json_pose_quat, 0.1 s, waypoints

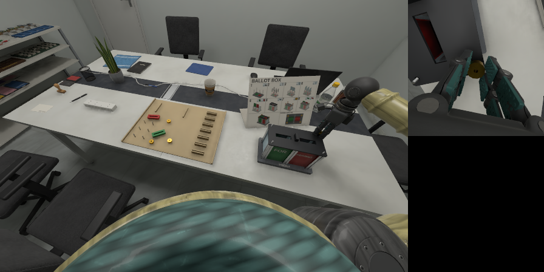R 422 -681 175, 0 0 -100, 49 -87 0, 24. Base. Head -15 51. Camera 124 -20 710, 61 -16 -78, -26 -97 0
{"arm": {"position": [0.422, -0.681, 0.175], "rotation": [0.002, 0.967, 0.253, -0.001], "gripper": 0.024}, "base": [0.000, 0.000, 0.000], "head": [-0.260, 0.890]}

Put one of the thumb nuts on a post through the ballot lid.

{"arm": {"position": [0.422, -0.682, 0.172], "rotation": [0.001, 0.961, 0.275, -0.001], "gripper": 0.038}, "head": [-0.259, 0.890]}
